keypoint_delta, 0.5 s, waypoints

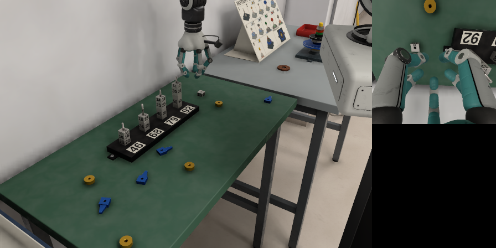R 18 479 1131, 0 100 -1, -100 0 -10, 41, tips 0 -28 147, 27 -9 147, 17 24 147, -17 23 147, -27 -9 146. Base. Camera 599, -1 53 85, 100 2 0

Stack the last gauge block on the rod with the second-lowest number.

R531570544505499501496500501t500499500i500500500m500500500r500500500l500500500
